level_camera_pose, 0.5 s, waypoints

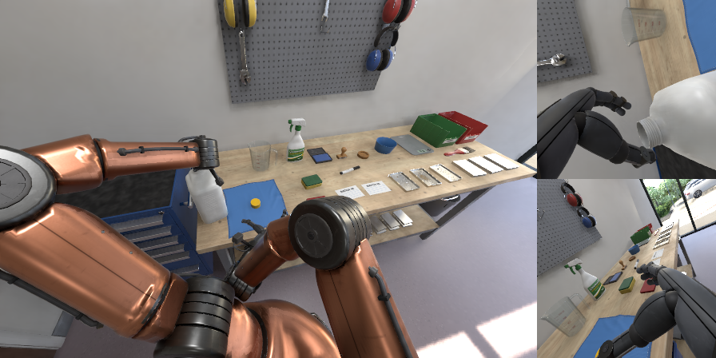R -16 512 349, -25 14 96, 97 0 25, 81, tips 13 -31 89, 18 110 89, 4 111 91, -11 111 88. L -239 413 501, -66 72 23, -34 0 -94, 63, tips 12 -2 105, 20 -77 106, 6 -77 105, -8 -34 55. Camera 698, 0 70 71, 100 0 0
R496628337475514596597500525081t500500500i500500500m500500500r500500500 L440603375434572523466500406063t500500500i500500500m500500500r500500500

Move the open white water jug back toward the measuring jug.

Ri500500499 L435609377434572523466500406059t500498500m500502500r500500499
